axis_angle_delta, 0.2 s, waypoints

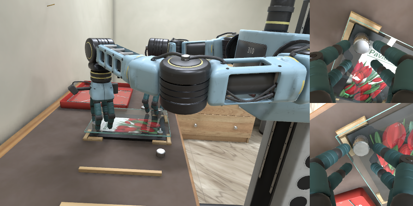R 382 -98 815, -1 0 -100, 43 90 0, 33, tips 18 -25 131, 19 25 131, -19 24 131, -19 -24 131. L 550 41 815, 0 0 -100, 41 -91 0, 33, tips 18 25 131, 19 -24 131, -19 -24 131, -19 24 131. Base. Camera 410 653 1118, -3 -94 -35, -100 1 7

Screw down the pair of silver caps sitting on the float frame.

right position: 0.2 1.1 -0.1; rotation: 0.01 -0.01 1.00 34.5; gripper: 3.3; thumb: 0.0 0.0 0.0; index: 0.0 0.0 0.0; middle: 0.0 0.0 0.0; ring: 0.0 0.1 0.0
left position: 0.7 -0.9 0.0; rotation: 0.00 0.00 1.00 34.5; gripper: 3.4; thumb: 0.0 0.0 0.0; index: 0.0 0.0 0.0; middle: 0.0 0.0 0.0; ring: 0.0 0.0 0.0
base: 0.0 0.0 0.0
